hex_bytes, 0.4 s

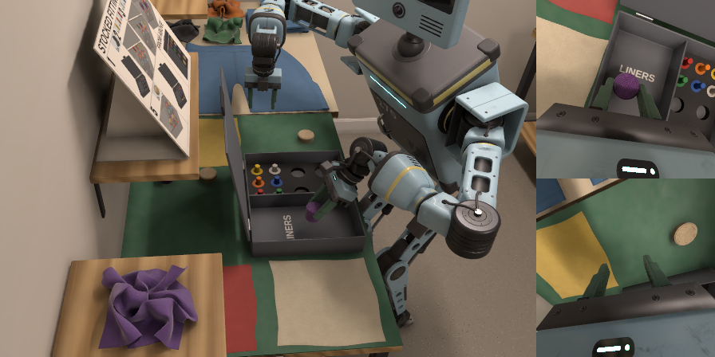R 14 996 1449, -1 100 -1, 100 1 0, 60. L 159 1011 1005, -54 83 -11, -19 1 98, 41. Base. Camera 1126, 2 67 74, 100 -3 0

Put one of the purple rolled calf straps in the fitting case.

7F87F280780A7F888174D80185D8057F880080CAC9800800800
